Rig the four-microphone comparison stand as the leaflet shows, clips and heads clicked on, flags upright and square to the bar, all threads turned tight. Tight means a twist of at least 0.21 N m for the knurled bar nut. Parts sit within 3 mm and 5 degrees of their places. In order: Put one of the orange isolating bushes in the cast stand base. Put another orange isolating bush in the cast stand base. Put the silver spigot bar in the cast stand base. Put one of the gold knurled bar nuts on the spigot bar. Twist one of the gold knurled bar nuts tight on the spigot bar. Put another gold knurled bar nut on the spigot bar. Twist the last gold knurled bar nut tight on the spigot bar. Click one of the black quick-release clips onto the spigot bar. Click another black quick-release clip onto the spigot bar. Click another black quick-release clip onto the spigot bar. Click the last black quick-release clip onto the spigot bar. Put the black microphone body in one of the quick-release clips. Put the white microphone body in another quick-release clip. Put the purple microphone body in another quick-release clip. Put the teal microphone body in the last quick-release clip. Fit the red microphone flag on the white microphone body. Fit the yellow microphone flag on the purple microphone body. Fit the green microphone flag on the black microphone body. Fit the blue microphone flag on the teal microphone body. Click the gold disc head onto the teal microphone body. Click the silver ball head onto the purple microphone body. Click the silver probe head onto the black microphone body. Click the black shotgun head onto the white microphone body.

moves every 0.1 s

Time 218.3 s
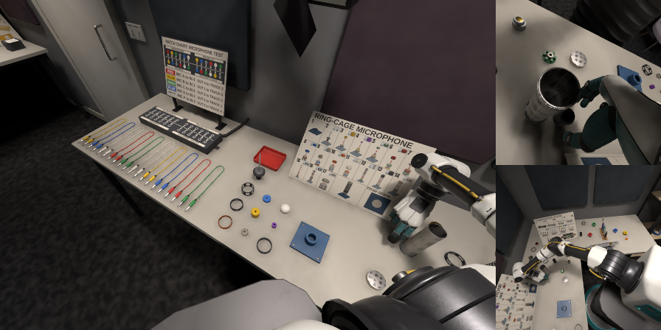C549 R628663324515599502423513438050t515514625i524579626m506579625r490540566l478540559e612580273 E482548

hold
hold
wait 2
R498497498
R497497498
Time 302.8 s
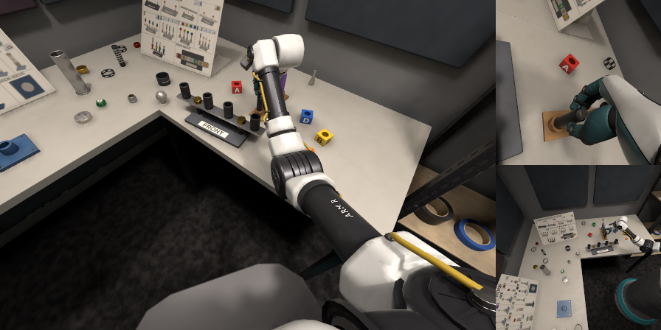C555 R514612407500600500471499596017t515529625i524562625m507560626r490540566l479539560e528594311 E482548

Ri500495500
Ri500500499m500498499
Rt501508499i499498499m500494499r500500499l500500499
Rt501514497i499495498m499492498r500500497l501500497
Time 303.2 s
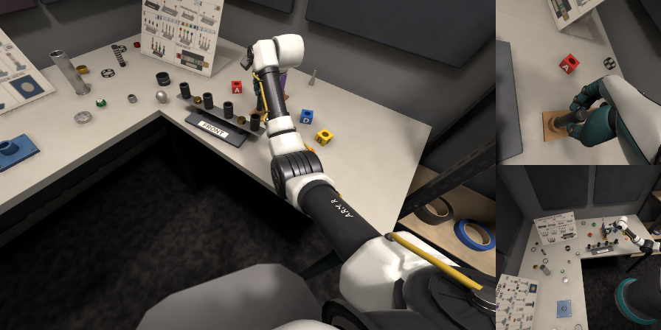C555 R514612407500600500471499596016t515529624i524561625m507559625r490540566l479539559e528594311 E482548

hold
R500496498i499494498m499493497r500500497
R499493498r500500497l501500497
R499485498m500493497
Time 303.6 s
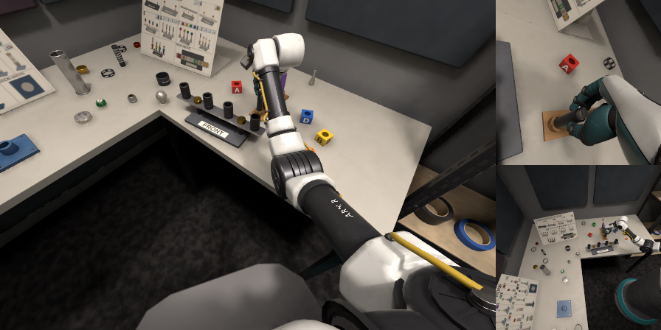C555 R514611407500600500471500596015t515530624i524560625m506559625r490540562l479539556e528594311 E482548

R499477499t501513496i499494498r500500497
R500469499m500493497r500500497l500500498
R498466498t501514496i499493498m500492497l500500498
R491465491500497500500t501516495r500501497l500501498
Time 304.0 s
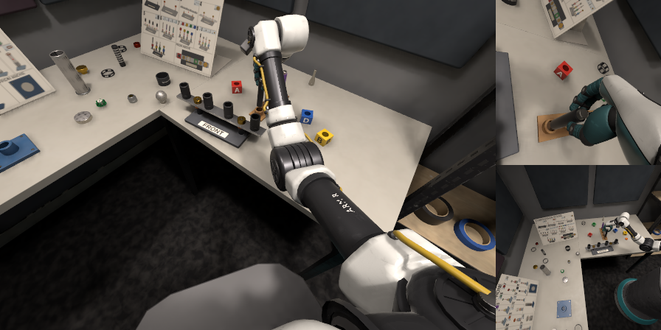C555 R514600407500600501471499596014t515530624i524560625m506559625r490540559l479539553e527590314 E482548

R481466484500494500500t501517494i499492497m500491496
R470467476500492500500t501517495l500501499
R464468472500491499500i498492497r500501499l500501499
R461469469500490499500
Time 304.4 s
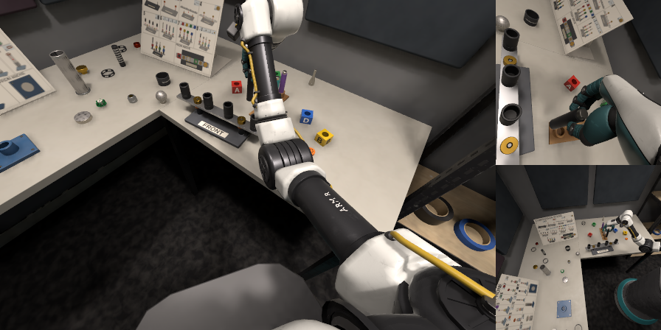C555 R503589398500600501461499592014t515530624i524560625m507559625r490541557l479541552e521588313 E482548

R460469468499489500500
R461470468499489500500r499501499l500501499
R464474471499490500500
R475490479500493500500
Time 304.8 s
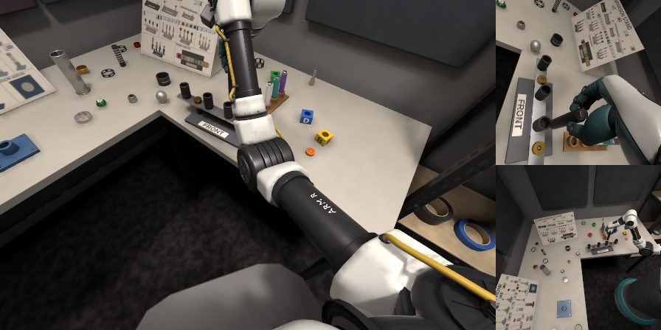C555 R489579387500600501449500586014t515530624i523560625m507559625r490542556l478542551e510585311 E482548

R487507489500496500500
R496512496
R499505499
hold
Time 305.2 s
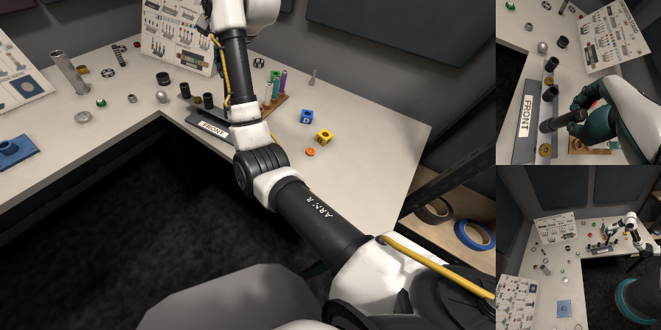C555 R487582386500600500447500585014t515530624i523560625m507559625r490542556l478542551e508587309 E482548

hold
R499498498
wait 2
R499500499
R499502500501500499500
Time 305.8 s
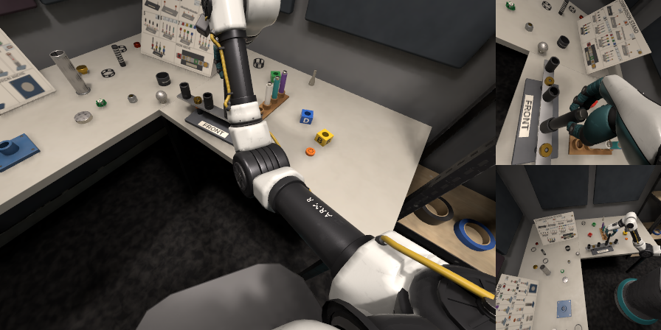C555 R487582386500600500447500585014t515530624i523560625m507559625r490542556l478542551e508587309 E482548

R498504500
R498503499
R499503498i499493498m499490495r500501500
R500504498
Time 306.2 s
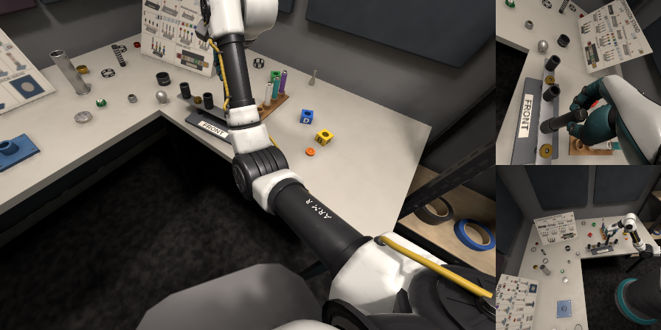C555 R487584386501600501447500585014t515530624i524560625m507559625r490542556l478542551e508588308 E482548

R500508499
R499511499
R499513499
R499512498
